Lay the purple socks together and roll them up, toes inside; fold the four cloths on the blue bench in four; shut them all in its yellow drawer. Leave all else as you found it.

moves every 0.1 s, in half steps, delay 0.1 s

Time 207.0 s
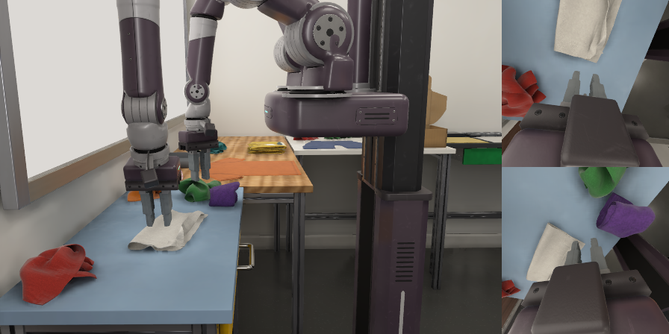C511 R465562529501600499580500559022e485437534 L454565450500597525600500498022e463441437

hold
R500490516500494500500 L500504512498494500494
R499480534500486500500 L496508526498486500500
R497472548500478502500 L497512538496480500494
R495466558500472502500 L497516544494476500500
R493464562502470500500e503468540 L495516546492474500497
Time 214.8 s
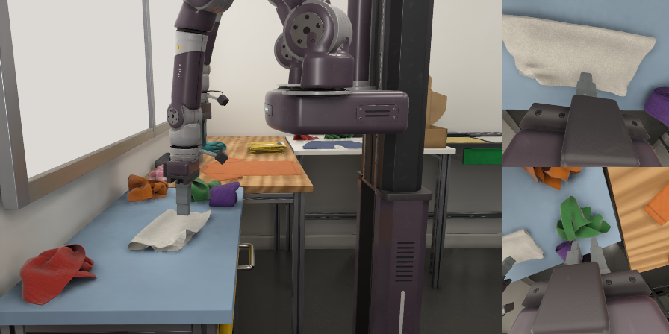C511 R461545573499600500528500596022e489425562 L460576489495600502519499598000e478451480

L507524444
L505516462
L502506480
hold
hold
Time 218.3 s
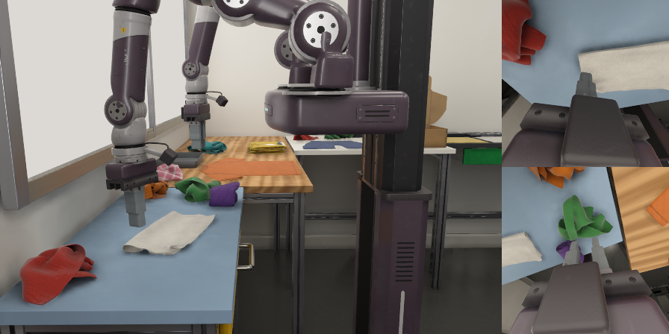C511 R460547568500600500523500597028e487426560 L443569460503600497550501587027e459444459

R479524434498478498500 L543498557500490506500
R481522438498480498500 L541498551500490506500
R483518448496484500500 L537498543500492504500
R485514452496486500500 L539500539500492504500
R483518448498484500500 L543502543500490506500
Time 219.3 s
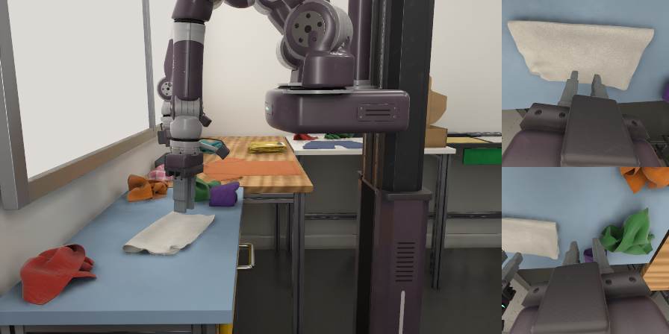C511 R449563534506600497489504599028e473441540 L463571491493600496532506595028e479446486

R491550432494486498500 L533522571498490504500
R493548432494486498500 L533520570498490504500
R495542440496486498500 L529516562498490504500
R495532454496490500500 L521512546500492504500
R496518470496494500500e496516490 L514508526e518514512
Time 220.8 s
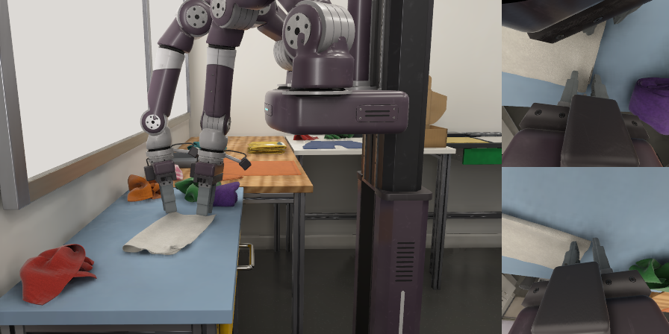C511 R447581516513599496466508594028e466460527 L470581512484598494521510597028e493458498

R502508498 L502508500
hold
R502500500
hold
hold
hold
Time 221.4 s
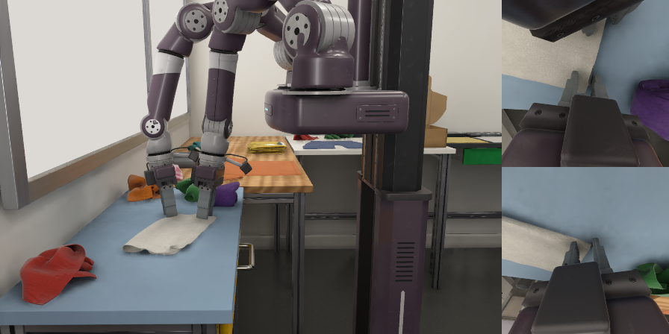C511 R447582516513599496466508594028e466461526 L470582512483598494521510597028e494460498

hold
R502500498
R502502498 L502502498
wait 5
R502502498500500500494 L502502498500500500494
R502502496 L502502496
R504502494500500500494 L500502494500500500494
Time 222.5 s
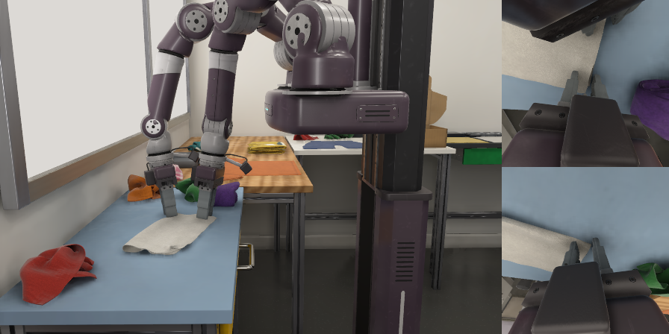C511 R447582516512599497466507594022e466462526 L470582512483598494521509597022e494460498

R504502494 L500502492500500500494
R504502494498500500494 L500502492500500500494
R504502492 L500502492498500500494
R502500494500500500496 L500502494500500500495
hold
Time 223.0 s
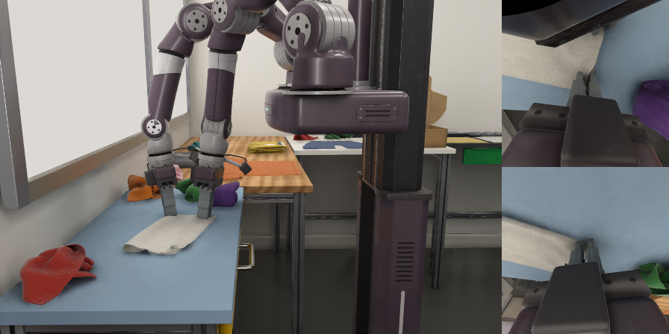C511 R447582515512599496466508594005e467462525 L470582511483598494521510597007e493460497

R502502496500498500497 L502502498500500500497
R502502498
hold
hold
R502498498 L502498496500500502497
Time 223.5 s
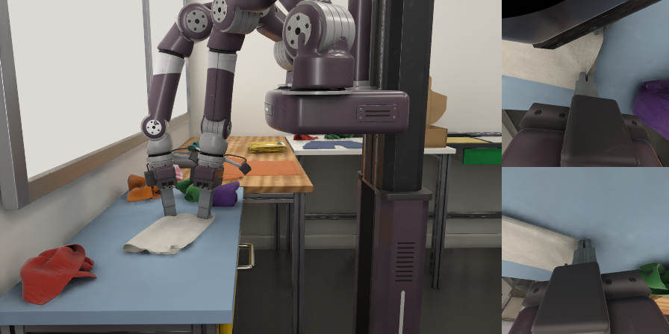C511 R447582515512599497466507594002e467462525 L470582510483598494521509597002e493460497

R500492496500500500504 L502494494502500502500
R500486492 L500488492
R500480490500500502500 L500484490502500502504
R500480490 L500482492502500502500
R500482492 L500484492502500502500
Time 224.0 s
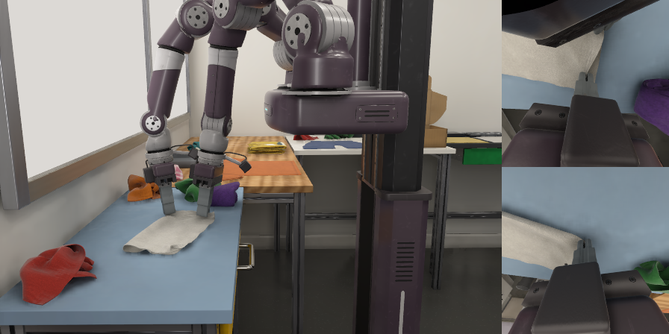C511 R447579513511599496466507594002e467459524 L469579508482598496521508597002e495458494

R500486494 L500486492
R500490496 L500490494
R500494496
L502498498502500500500
R502498500
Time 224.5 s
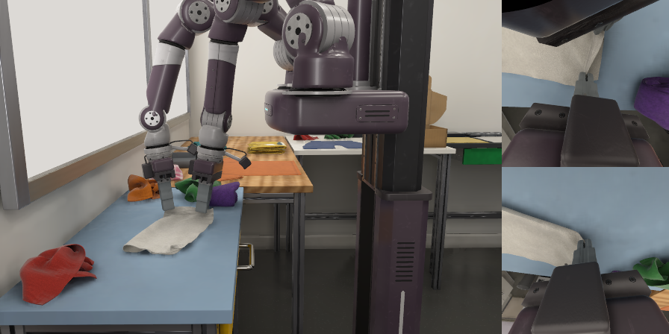C511 R446577512511599496466507594002e468457524 L469577507481598497521507597002e495455492

hold
hold
hold
L502498502
hold
hold
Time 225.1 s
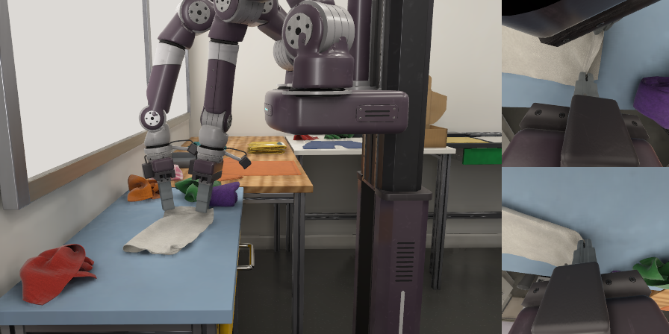C511 R446577512511599496466507594002e468457524 L469577507481598497521507597002e495455492

hold
R502502502500498498500 L502504498500498496500
R502508504504498492500 L500510496500496492500
R504514506506500486500 L500514496502496490500
R504516506506500484500 L500514494502496488500
R504514506506498488500 L500512494502498490500
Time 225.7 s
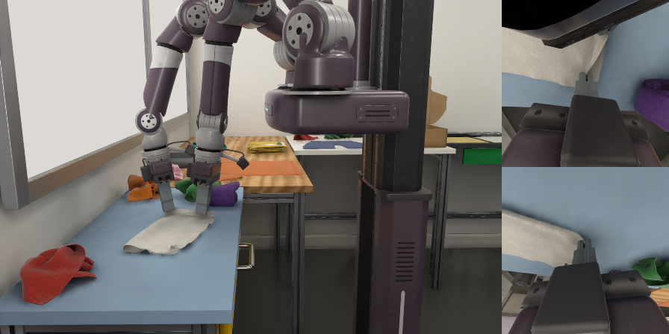C511 R447579513519598499466507594002e466462523 L469579507488599497519505598002e488456495

R504508504504498492500 L502508496500498494500
R502502500502500496500 L502504498500498496500
R502500500
hold
hold
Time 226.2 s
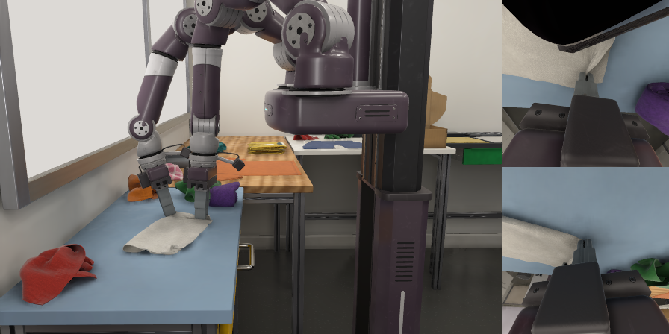C511 R447581514525597502465507594002e465464523 L469581506493600498518504598002e485456496

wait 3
L502498500500500500523
L502496502
L504494502500502498500e494496502
Le494496502
L502498500
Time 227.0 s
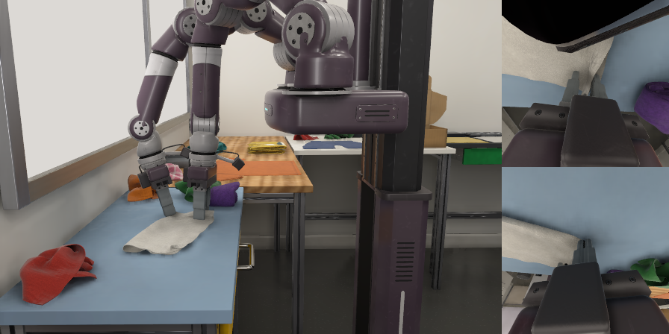C511 R447581514524597502465507594002e465464523 L469580507493600498519504598025e484456497

hold
hold
hold
L502500500500500498500
hold
L500502502e496502500
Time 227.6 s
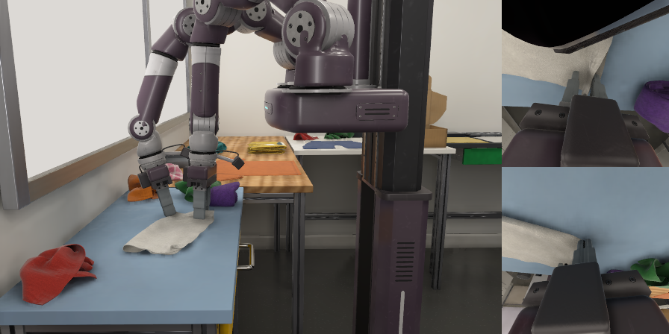C511 R447581514524597502465507594002e465464523 L469581507494600497519504598025e483455498

hold
L502504500500500498500e496504500
hold
L502506502
L500506502500500498500e494508502
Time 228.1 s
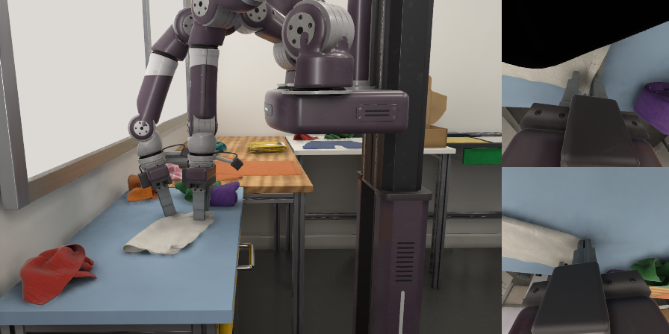C511 R447581514524597502465507594002e465464523 L469581507496600497519503598025e483456498

hold
L500500502
hold
hold
R502498500 L502498500500500500494
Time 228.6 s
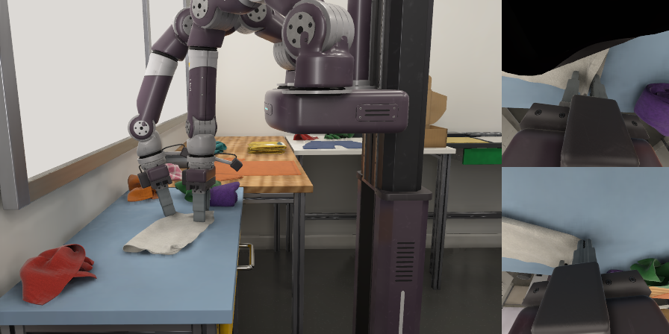C511 R447581514524597502466507594002e465464523 L469582507497600497519503598025e482457498

hold
L500500500500500500494
hold
L500498500500500500495
hold
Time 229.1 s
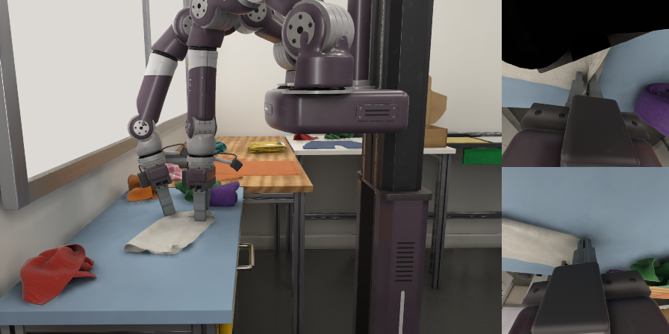C511 R447581514524597501466507594002e465464524 L469582507497600497519504598008e482457498

L498500502500500502497
L498500502
R504498496500500500500 L500498502
R502494494500500502500 L500494498502502504500
R502490494500500504500 L498490496502502508497
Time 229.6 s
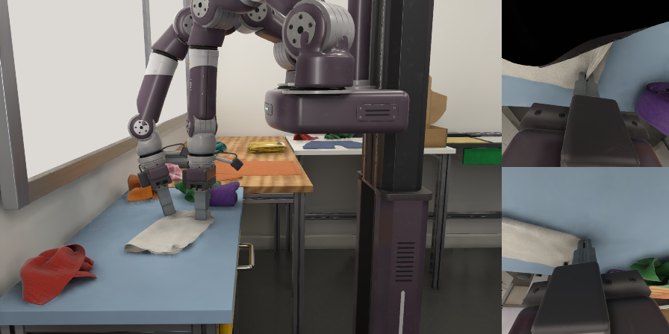C511 R447581513524597502466507594002e465464523 L469581507496600497520504598003e483456497

R500486492498500508500 L502486490500502508500
R500484490498500508500 L502480490500502508500
R500484490500500508500 L502480492500502510500
R500486492500500506500 L502484494500502508500
R500490494 L502488494500502506504
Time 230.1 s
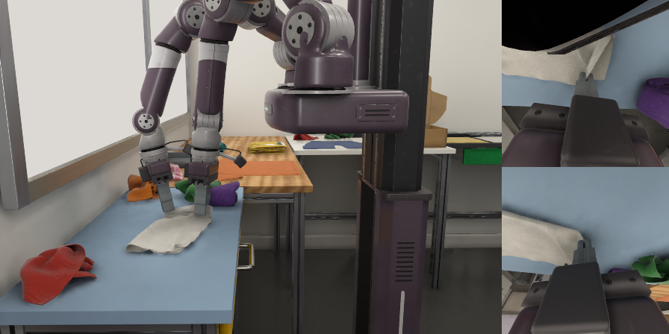C511 R447577511517599501465505594002e467459522 L469577505488599498521505598002e491454491

R500494498500500502500 L502494494
hold
L502498498500500500500
hold
hold
hold
